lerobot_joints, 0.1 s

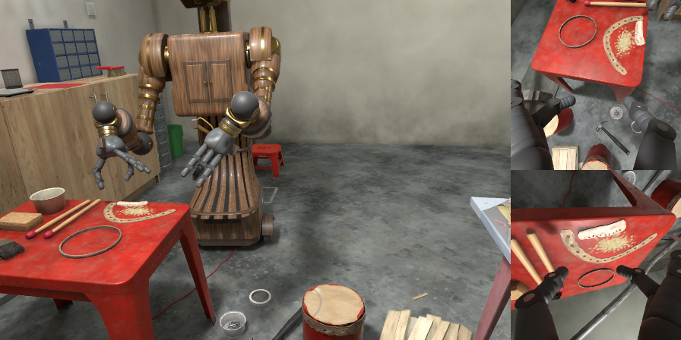R joints 16 11 113 23 -99 -80, 589 -235 578, 46 21 -86, -4 98 22, 72, tips 0 -52 145, 23 102 129, 0 38 140, -23 102 129. L joints 43 -4 75 34 -102 14, 692 61 631, 17 -60 -78, -98 -4 -18, 71, tips 0 52 145, 23 -102 129, 0 -37 139, -23 -102 129. Torso joints 408. Camera 1620 317 980, -94 -9 -34, -8 100 -5
{"right_j1.pos": 15.6, "right_j2.pos": 10.8, "right_j3.pos": 113.4, "right_j4.pos": 23.0, "right_j5.pos": -99.1, "right_j6.pos": -79.8, "right_grip.pos": 57, "right_thumb_x.pos": 0.0, "right_thumb_y.pos": -52.1, "right_thumb_z.pos": 145.0, "right_index_x.pos": 23.0, "right_index_y.pos": 102.3, "right_index_z.pos": 129.3, "right_middle_x.pos": 0.0, "right_middle_y.pos": 37.9, "right_middle_z.pos": 140.1, "right_ring_x.pos": -23.0, "right_ring_y.pos": 102.4, "right_ring_z.pos": 129.2, "left_j1.pos": 43.1, "left_j2.pos": -4.2, "left_j3.pos": 74.8, "left_j4.pos": 34.4, "left_j5.pos": -101.9, "left_j6.pos": 13.6, "left_grip.pos": 57, "left_thumb_x.pos": 0.0, "left_thumb_y.pos": 52.2, "left_thumb_z.pos": 145.2, "left_index_x.pos": 23.0, "left_index_y.pos": -102.5, "left_index_z.pos": 129.0, "left_middle_x.pos": 0.0, "left_middle_y.pos": -37.0, "left_middle_z.pos": 138.9, "left_ring_x.pos": -23.0, "left_ring_y.pos": -102.5, "left_ring_z.pos": 129.0, "t1.pos": 408.3}

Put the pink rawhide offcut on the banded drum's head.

{"right_j1.pos": 16.3, "right_j2.pos": 11.6, "right_j3.pos": 111.6, "right_j4.pos": 25.8, "right_j5.pos": -99.7, "right_j6.pos": -88.1, "right_grip.pos": 47, "right_thumb_x.pos": 0.0, "right_thumb_y.pos": -43.1, "right_thumb_z.pos": 142.0, "right_index_x.pos": 23.0, "right_index_y.pos": 102.1, "right_index_z.pos": 129.3, "right_middle_x.pos": 0.0, "right_middle_y.pos": 33.9, "right_middle_z.pos": 133.1, "right_ring_x.pos": -23.0, "right_ring_y.pos": 102.2, "right_ring_z.pos": 129.2, "left_j1.pos": 41.9, "left_j2.pos": -5.5, "left_j3.pos": 70.2, "left_j4.pos": 38.0, "left_j5.pos": -101.8, "left_j6.pos": 11.2, "left_grip.pos": 46, "left_thumb_x.pos": 0.0, "left_thumb_y.pos": 43.2, "left_thumb_z.pos": 141.2, "left_index_x.pos": 23.0, "left_index_y.pos": -102.4, "left_index_z.pos": 129.4, "left_middle_x.pos": 0.0, "left_middle_y.pos": -33.0, "left_middle_z.pos": 131.9, "left_ring_x.pos": -23.0, "left_ring_y.pos": -102.5, "left_ring_z.pos": 129.4, "t1.pos": 408.3}
